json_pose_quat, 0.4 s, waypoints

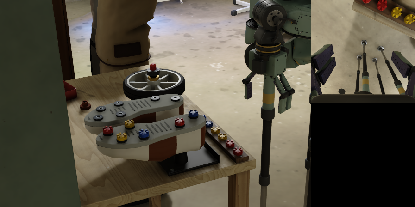R 420 257 129, 0 0 -100, 30 -95 0, 107. Base. Camera 1219 1278 756, -38 -82 -44, -90 44 -5
{"arm": {"position": [0.420, 0.257, 0.129], "rotation": [0.001, -0.989, -0.151, 0.002], "gripper": 0.107}, "base": [0.000, 0.000, 0.000]}

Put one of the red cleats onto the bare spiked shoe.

{"arm": {"position": [0.442, 0.264, 0.129], "rotation": [0.000, -0.840, -0.543, -0.002], "gripper": 0.049}}
